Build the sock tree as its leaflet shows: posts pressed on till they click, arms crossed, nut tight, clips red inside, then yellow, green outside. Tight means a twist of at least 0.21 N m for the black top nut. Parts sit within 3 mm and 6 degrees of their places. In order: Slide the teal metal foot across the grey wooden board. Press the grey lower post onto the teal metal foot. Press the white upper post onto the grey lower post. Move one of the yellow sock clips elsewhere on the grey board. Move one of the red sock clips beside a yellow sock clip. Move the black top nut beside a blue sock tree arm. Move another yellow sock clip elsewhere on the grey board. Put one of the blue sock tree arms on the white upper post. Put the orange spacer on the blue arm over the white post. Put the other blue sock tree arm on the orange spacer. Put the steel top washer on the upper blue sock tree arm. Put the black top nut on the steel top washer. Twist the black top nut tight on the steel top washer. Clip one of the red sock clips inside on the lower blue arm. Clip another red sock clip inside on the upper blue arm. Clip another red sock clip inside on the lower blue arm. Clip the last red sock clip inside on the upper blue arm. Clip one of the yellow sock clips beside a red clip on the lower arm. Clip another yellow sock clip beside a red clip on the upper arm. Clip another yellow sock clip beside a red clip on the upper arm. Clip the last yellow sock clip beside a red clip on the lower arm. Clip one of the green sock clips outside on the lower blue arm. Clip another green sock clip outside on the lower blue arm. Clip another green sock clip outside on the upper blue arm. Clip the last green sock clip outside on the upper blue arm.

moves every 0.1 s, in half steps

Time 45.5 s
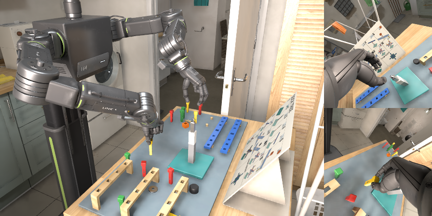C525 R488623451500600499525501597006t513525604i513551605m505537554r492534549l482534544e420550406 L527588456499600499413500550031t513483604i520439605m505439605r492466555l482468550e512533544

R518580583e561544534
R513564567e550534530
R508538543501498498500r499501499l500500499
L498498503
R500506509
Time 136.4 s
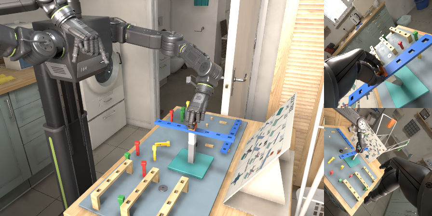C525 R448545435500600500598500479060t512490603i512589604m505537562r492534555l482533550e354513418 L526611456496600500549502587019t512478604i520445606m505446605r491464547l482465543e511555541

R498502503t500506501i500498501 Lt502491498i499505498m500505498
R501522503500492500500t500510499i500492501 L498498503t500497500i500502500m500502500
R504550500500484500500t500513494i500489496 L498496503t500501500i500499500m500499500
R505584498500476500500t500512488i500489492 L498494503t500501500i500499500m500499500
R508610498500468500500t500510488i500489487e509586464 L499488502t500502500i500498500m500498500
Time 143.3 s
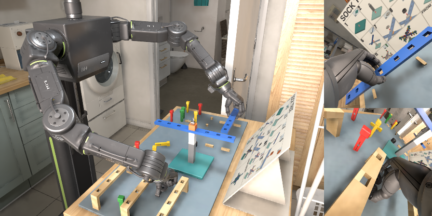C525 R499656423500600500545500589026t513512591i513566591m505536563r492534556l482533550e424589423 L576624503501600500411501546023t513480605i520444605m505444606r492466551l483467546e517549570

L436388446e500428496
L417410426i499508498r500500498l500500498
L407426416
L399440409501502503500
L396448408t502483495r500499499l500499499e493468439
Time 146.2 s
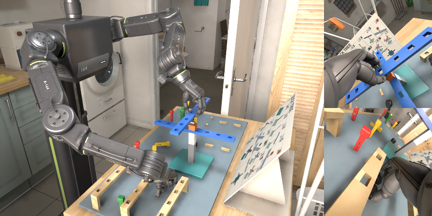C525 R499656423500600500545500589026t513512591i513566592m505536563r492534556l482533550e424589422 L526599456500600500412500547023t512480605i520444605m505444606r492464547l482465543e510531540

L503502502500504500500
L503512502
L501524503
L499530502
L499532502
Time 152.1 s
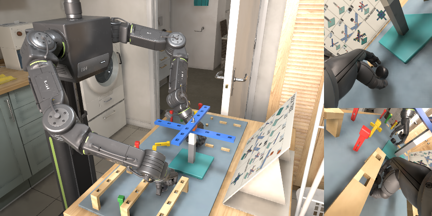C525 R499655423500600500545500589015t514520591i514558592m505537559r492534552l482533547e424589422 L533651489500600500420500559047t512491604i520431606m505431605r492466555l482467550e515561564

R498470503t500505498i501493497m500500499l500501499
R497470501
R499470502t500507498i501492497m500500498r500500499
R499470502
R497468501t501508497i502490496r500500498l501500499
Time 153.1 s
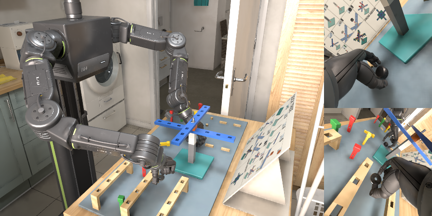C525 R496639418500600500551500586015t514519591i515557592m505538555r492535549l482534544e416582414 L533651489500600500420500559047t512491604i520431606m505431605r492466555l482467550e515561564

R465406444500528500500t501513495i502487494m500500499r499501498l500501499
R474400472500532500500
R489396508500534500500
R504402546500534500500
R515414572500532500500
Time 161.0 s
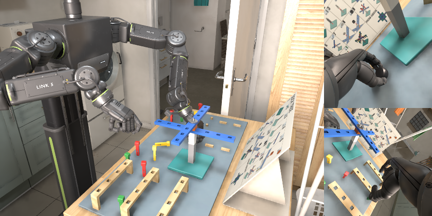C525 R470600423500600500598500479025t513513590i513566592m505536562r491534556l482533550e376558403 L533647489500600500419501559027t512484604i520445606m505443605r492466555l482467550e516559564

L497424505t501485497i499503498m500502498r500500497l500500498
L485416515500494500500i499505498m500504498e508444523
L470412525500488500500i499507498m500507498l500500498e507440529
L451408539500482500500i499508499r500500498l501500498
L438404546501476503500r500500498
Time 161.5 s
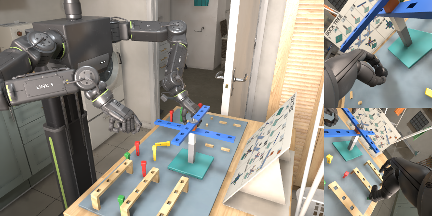C525 R470600423500600500598500479025t513513590i513566592m505536562r491534556l482533550e376558403 L527630493501600499416501554025t513481604i520444606m505443605r492466552l483467547e517548570

L437396536501470503500r500500498l500500498
L449390517502464501500e498442499
L476392482502462501500m500505498r499500498l500500498e495430456
L504398447502460501500e488410420
L530412418502462501500r500500498l500499498e480414397
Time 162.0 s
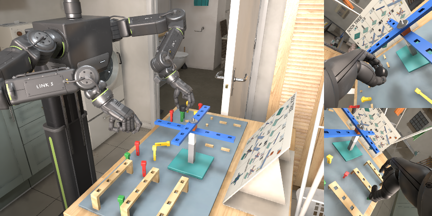C525 R470600423500600500598500479025t513513590i513566592m505536562r491534556l482533550e376558403 L522609491500600500405500531025t513481604i520445606m505443605r491466549l482467544e517535568

L543424403500466500500e470424385
L546432393500468500500e463444381
L542440388498470499500r500499499l500499499e461470382
L520456385498470499500e460502379
L501472388498470499500e459530381
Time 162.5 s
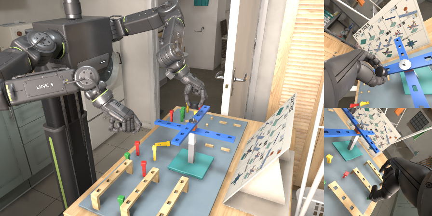C525 R470600423500600500598500479025t513513590i513566592m505536562r491534556l482533550e376558403 L530597468500600500400500508025t513481604i520445606m505443605r492465548l482465543e510525544

L483490403498474499500e458536394
L475500426499480497500r499499499
L479504456
hold
hold
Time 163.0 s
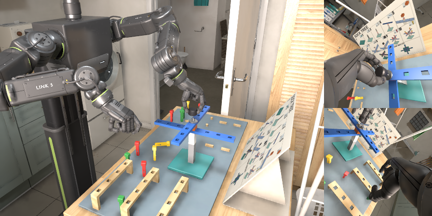C525 R470600423500600500598500479025t513513590i513566592m505536562r491534556l482533550e376558403 L526597456500600500400500497025t513481604i520445606m505443605r491464547l482465543e503530529

hold
hold
hold
L500500500
L501502498499500502500
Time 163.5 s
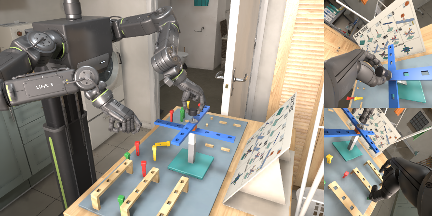C525 R470600423500600500598500479025t513513590i513566592m505536562r491534556l482533550e376558403 L526597456501600500400501497025t513481604i520445606m505443605r491464547l482465543e503530528

L501510498
L500518500e501522494
L498524503e505532498
L498526503e505534498
Le504526497
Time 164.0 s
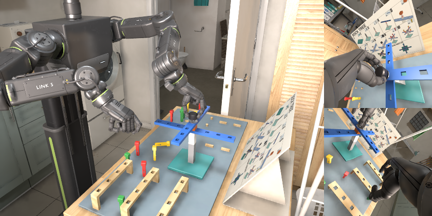C525 R470600423500600500598500479025t513513590i513566592m505536562r491534556l482533550e376558403 L527600455500600500400500497025t513481604i520445606m505443605r491464547l482465543e504534528

hold
L500506504
hold
L500506504
hold
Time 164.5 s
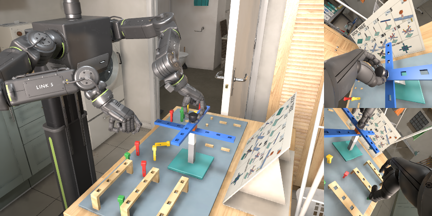C525 R470600423500600500598500479025t513513590i513566592m505536562r491534556l482533550e376558403 L527602455500600500400500497025t512481604i520445606m505443605r491464547l482465543e504535528

hold
L498494503493500501500e502488505
L497492505484500500500e506476515
L499488506478500502500
L498486508480500503500t503488498i499506498m500506499
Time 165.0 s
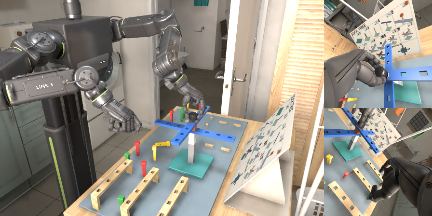C525 R470600423500600500598500479025t513513590i513566592m505536562r491534556l482533550e376558403 L527601455500600492400499497024t512481604i520445606m505443605r491464547l482465543e505533530

L499486506486500501500
L500486504
L498490503497500501500
hold
L500496504
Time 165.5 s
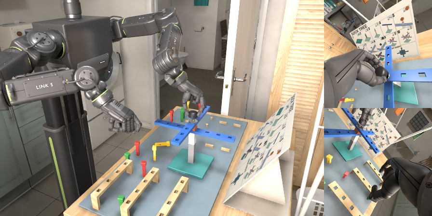C525 R470600423500600500598500479025t513513590i513566592m505536562r491534556l482533550e376558403 L527599455499599487400499497024t513481604i520445606m505443605r491464547l482465543e506531533

hold
hold
hold
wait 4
L497500505506500497500t500488497e488488484
L497502505513500493500e479482472
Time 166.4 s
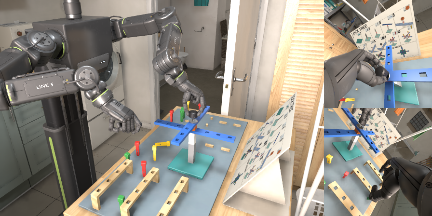C525 R470600423500600500598500479025t513513590i513566592m505536562r491534556l482533550e376558403 L527599456499599489400499497024t513481604i520445606m505443605r491464547l482465543e506531533

L498502503513500493500
L498500503
hold
hold
hold
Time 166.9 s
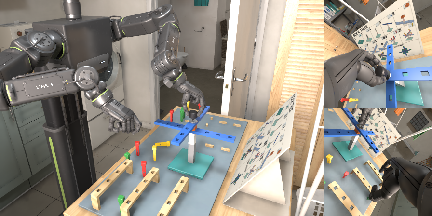C525 R470600423500600500598500479025t513513590i513566592m505536562r491534556l482533550e376558403 L527599456502600494400502497024t513481604i520445606m505443605r491464547l482465543e504529530

hold
L499500502
L497504501
L499506502
L499508502
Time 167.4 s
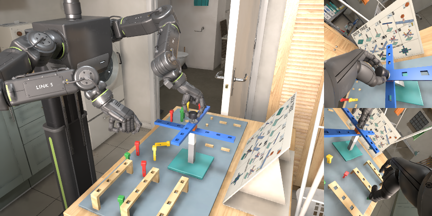C525 R470600423500600500598500479025t513513590i513566592m505536562r491534556l482533550e376558403 L527600456502600494400502497024t513481604i520445606m505443605r491464547l482465543e504529530

L500508504
L500508504
L498506503
hold
hold
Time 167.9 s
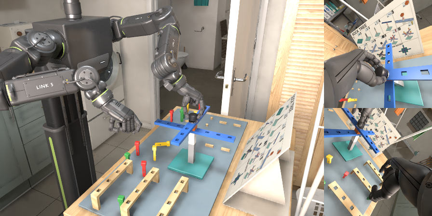C525 R470600423500600500598500479025t513513590i513566592m505536562r491534556l482533550e376558403 L527602456502600494400502497024t513481604i520445606m505443605r491464547l482465543e504530529

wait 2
Rt501498503i500502504
Rt502493510i499509510
Rt501485513i499517512
Rt499480509i500519507
Rt499484504
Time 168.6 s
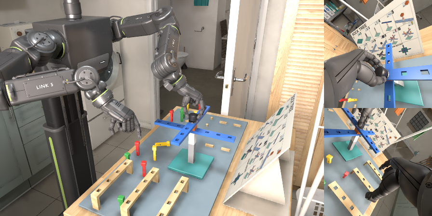C525 R470600423500600500598500479053t514495604i512587604m505536562r491534556l482533550e376558403 L527602456502600494400502497024t513481604i520445606m505443606r491464547l482465543e504530529

Rt499491500
hold
hold
Lt500491499i500505499m500505499
Lt500497500i500502500m500502500
Lt500501500i500499500m500499500
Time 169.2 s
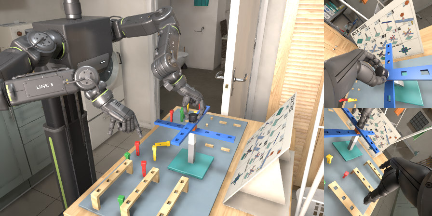C525 R470600423500600500598500479060t513490603i513589604m505536562r491534556l482533550e376558403 L527602456502600494400502497025t513481605i521444606m505443606r491464547l482465543e504530529

Li499499500
Lt500502500i499498500m500498500
Lt500502500i500498500m500498500
Lt500505500i500493500m500493500r500501501l500500501
Lt500505500i500491499m500493499r501502503
Lt500503500i500493499r500501505l501502504
Li500497500l500501503
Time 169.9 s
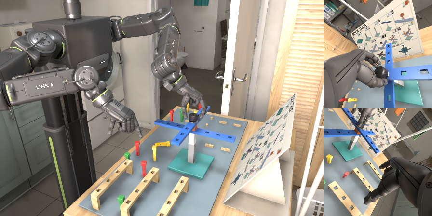C525 R470600423500600500598500479060t513490603i513589604m505536562r491534556l482533550e376558403 L527602456502600494400502497041t512487605i520434605m505434605r492466550l482466544e504530529

Lr500500502l500501505
Lr500500502l500501503
Li500501500
Lr500500502l501500501
Lm500501500r500500502l501500501
hold
L500498504500498500500r500500502l500500501
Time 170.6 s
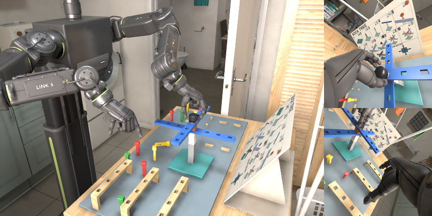C525 R470600423500600500598500479060t513490603i513589604m505536562r491534556l482533550e376558403 L527602456502600494400502497041t512488605i520434606m505434605r492466554l482467550e504530529

L500498504502490501500
L500498504503482502500e496522486
L498500503507470504500
L498500503507464504500e473510458
L498498503508464502500e463494452
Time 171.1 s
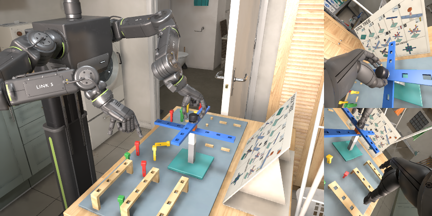C525 R470600423500600500598500479060t513490603i513589604m505536562r491534556l482533550e376558403 L527602456500600497401500483041t512488605i520434606m505434605r492466556l482467550e502533526

L498496503506470501500e461484455
L498494503504480500500
hold
L500496504500496500500
hold
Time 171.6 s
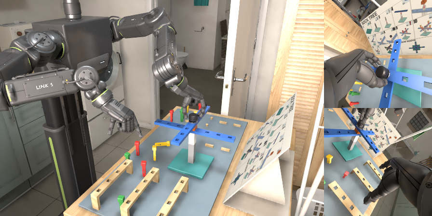C525 R470600423500600500598500479060t513490603i513589604m505536562r491534556l482533550e376558403 L527601456500600500405500469041t512488605i520434606m505434605r492466556l482467550e497530521

hold
hold
Lt500495500i500506500m500505500
L498500503
L498500503500502500500t500495500i500506500m500505500
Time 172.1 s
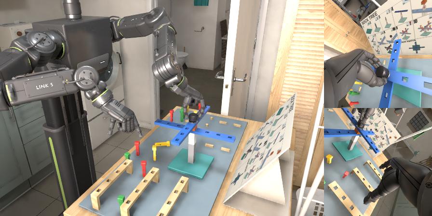C525 R470600423500600500598500479060t513490603i513589604m505536562r491534556l482533550e376558403 L527601456500600500405500469032t512484605i520439606m505438605r492466556l482467550e497530521

Lt500495500i500506500m500505500
L500500504500504500500t500496500i500506500m500505500
L500498504500506500500t500501500i500502500m500505500
L498498503500512500500t500499500i499503499m501500500
L498498503500522500500t500492498i499505498m500501499r500500499l500500499e517506519
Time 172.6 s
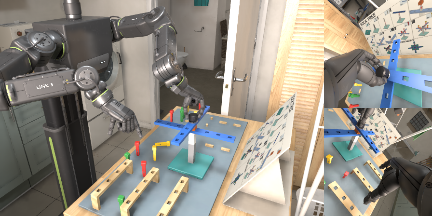C525 R470600423500600500598500479060t513490603i513589604m505536562r491534556l482533550e376558403 L527602456500600500403500474028t513483605i520442606m505442605r492466556l482467550e498530521

L498500503500552500500t501485497i499508498m500503498r500500497l500500498e538512547
L501500503500584500500t501483496i499510498m500507498l501500498
L500498504498608499500l501500498
L500496504497620501500r500500498l501499498
L498496503499624502500r500500498
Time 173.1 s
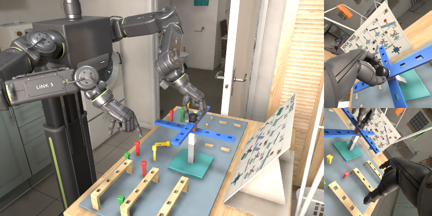C525 R470600423500600500598500479060t513490603i513589604m505536562r491534556l482533550e376558403 L527602456500600500407500537025t513481605i520443606m505444605r492466552l482467547e507530534

L498498503499626502500r500500498l500500498
L498498503500626500500e532514575
L497498505497626501500r500500498l500500498
L498498503497624501500
L500498504497622501500
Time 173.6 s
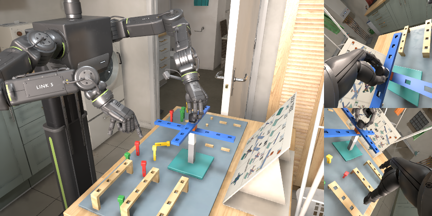C525 R470600423500600500598500479060t513490603i513589604m505536562r491534556l482533550e376558403 L527602456500600502470498595025t513480604i521442606m505443605r492466550l482466545e514534549

L500498504497620501500t500486496i498511497r500499498l500499498
L500498504496622503500
L500498504496626503500
L497500505498624503500e464552409
L497500505498604503500r500499499l500499500
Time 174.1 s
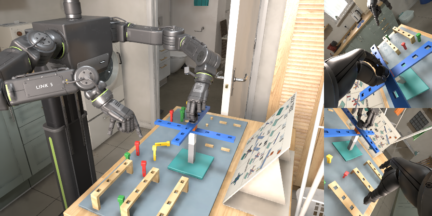C525 R470600423500600500598500479060t513490603i513589604m505536562r491534556l482533550e376558403 L527602456501600501553498585025t513480604i521442606m505443605r492465548l482465543e512550544

L497498505498576503500
L497498505498544503500
L497498505499522502500
hold
hold
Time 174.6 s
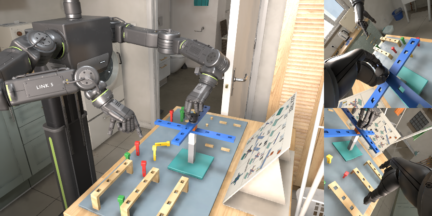C525 R470600423500600500598500479060t513490603i513589604m505536562r491534556l482533550e376558403 L527602456499600500574501568025t513480604i520442606m505443605r492464547l482465543e507552532

hold
hold
L497498505501494498500t500492499i499506499m500504499
L497496505501484498500t500499500i500501500m500501500
L497498505501448498500t500501500i500499500m500499500e533488560
L498498503500410500500t500501500i500498500m500498500
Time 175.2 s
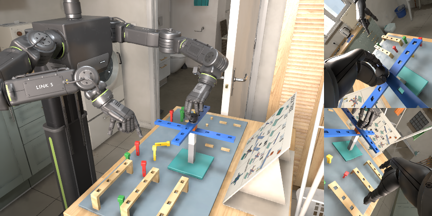C525 R470600423500600500598500479060t513490603i513589604m505536562r491534556l482533550e376558403 L527602456500600501567499575028t512482605i521441606m505442606r492464547l482465543e509551536

L497498505498380499500t500501500i500498500m500498500
L495496504496368500500t500502500i500498500m500497500e527422579
L494496503495372502500t500501500i500498500
L492496502494378503500
L492498502495380502500i499498500r500500501l500500501e480412478
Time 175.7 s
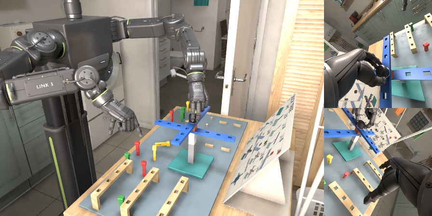C525 R470600423500600500598500479060t513490603i513589604m505536562r491534556l482533550e376558403 L527602456501600502486498599032t512483604i521438606m505438606r492464547l482465543e514536549

L494498503497378501500i499500499r500503503l501502504e482454467
L498496503497372498500r500501505l500501503
L502494501497366498500r500501503l500502504
L502494501497362496500r500500502l500501502e463502415
L500496500499360497500r500500502l501501502
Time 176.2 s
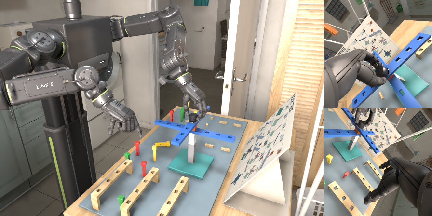C525 R470600423500600500598500479060t513490603i513589604m505536562r491534556l482533550e376558403 L527602456499600500413499550033t512483604i520438605m505438606r492466552l482467548e509530539

L496498503499378497500i500501500
L494498503501406498500r500500502l500500501
L495500504501440498500l500500501
Lr500500502l500500501
hold
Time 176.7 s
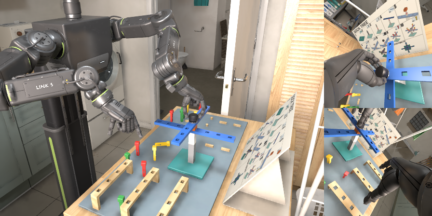C525 R470600423500600500598500479060t513490603i513589604m505536562r491534556l482533550e376558403 L527602456500600499401500490032t512483605i520439605m505438606r492466554l482467549e503533527

L497498505l500500501
hold
hold
L499498502500502500500t501497500i500502500m500504500
L499498502500504500500t501495500i500505500m500506500e503508504
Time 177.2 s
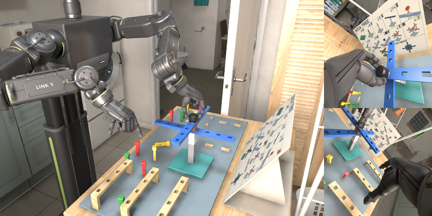C525 R470600423500600500598500479060t513490603i513589604m505536562r491534556l482533550e376558403 L526602456500600500401500489031t512483605i520439605m505439606r492466555l482467550e503533526

L498498503500510500500t500495500m500506500
L498500503500522500500t500499500i501500500m500502499
L500500504500556500500t501494498i500502499m500504498l500500499
L499500502500592500500t501488497i499505499m500506498r500500498l501500498
L498498503500618500500t501484496i499507498m500508497
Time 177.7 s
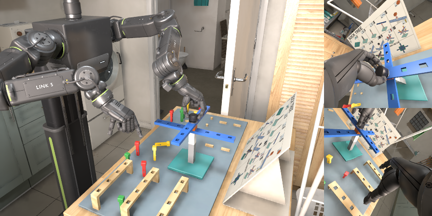C525 R470600423500600500598500479060t513490603i513589604m505536562r491534556l482533550e376558403 L527602456500600500401500515026t514480604i520441605m505442605r492466555l482467549e506533532

L498498503499630502500r500500497l501500498
L498498503499634502500t500485496l500500498
L498496503497636501500i499506499r500500498l500500498e530518574
L498496503497632501500r500500498l500500498
L501496503496628500500
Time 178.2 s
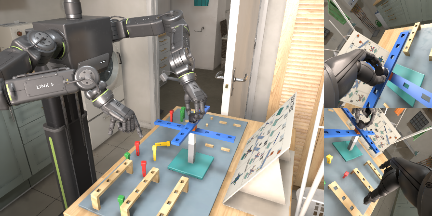C525 R470600423500600500598500479060t513490603i513589604m505536562r491534556l482533550e376558403 L526602456499600502454498589025t514479604i520441605m505441605r492466551l482467546e514535548

L501496503496626500500t499487497m500509498r500500498l500499498
L501496503495626502500
L501498503496630503500r500500498l500499498
L498498503496632503500e467560411
L496498503496616503500
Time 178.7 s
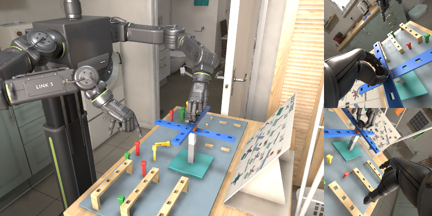C525 R470600423500600500598500479060t513490603i513589604m505536562r491534556l482533550e376558403 L527602456500600502540498591025t514479604i520442605m506442606r492466549l482466544e513550545

L496498503496588503500t499486496r499499499l500499499
L495498504497554501500
hold
hold
Lt498489497i499505499m500506498r500499499
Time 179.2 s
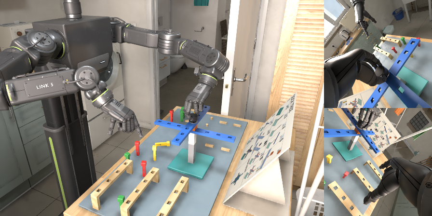C525 R470600423500600500598500479060t513490603i513589604m505536562r491534556l482533550e376558403 L527602456499600500573501568025t513480604i520442605m506442606r491466548l482465543e507553533

Lt498490498i500504499m500505498
hold
Lr500499500
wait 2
L497496505
hold
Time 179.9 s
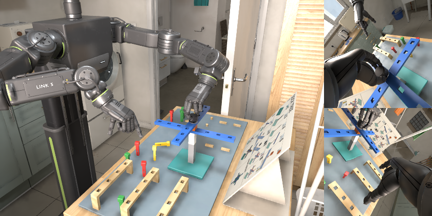C525 R470600423500600500598500479060t513490603i513589604m505536562r491534556l482533550e376558403 L527602456500600500573500568025t512480604i520442605m506442605r492464547l482465543e507552533

hold
hold
L497496505500496500500t500493499i499502500m500504499
L498496503500486500500t500498500i500501500m500501500
L498496503500448500500t500501500i500499500m500499500e531486556
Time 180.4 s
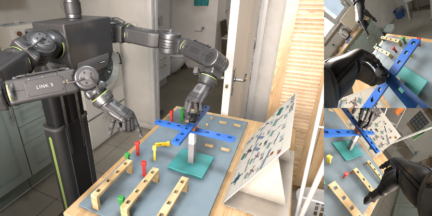C525 R470600423500600500598500479060t513490603i513589604m505536562r491534556l482533550e376558403 L527602456500600500570500571027t512481605i520442605m506441606r492464547l482465543e508552534

L500498504500410500500t500501500i500499500m500499500
L497498505498380499500t500502500i500498500m500498500
L496498507497368501500i500498500
L493496505495372502500m500498500
L494496503495378502500
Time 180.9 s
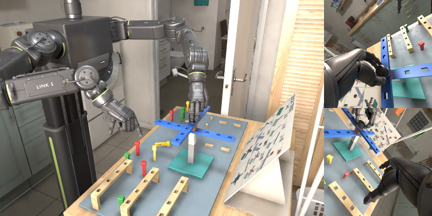C525 R470600423500600500598500479060t513490603i513589604m505536562r491534556l482533550e376558403 L527602456501600502494498600032t512483605i521438605m506438606r492464547l482465543e515542550

L494498503495380502500e486420481
L496498503497374501500r500501502l500501501
L497498501496368500500r500501503l500502504
L500496500497362498500
L502496501497360496500r500500503e460498411
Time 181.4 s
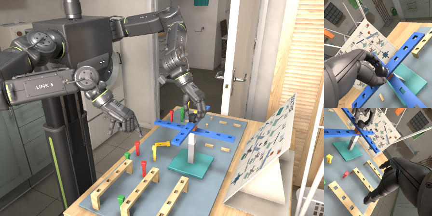C525 R470600423500600500598500479060t513490603i513589604m505536562r491534556l482533550e376558403 L526602456498600501424498565033t512483605i521438605m506438606r492465550l482467546e511530543

L499496502500360496500
L498496503502380497500i499500500l501500501
L496496503501410498500r500500502l500500502
L495498504501444498500
hold
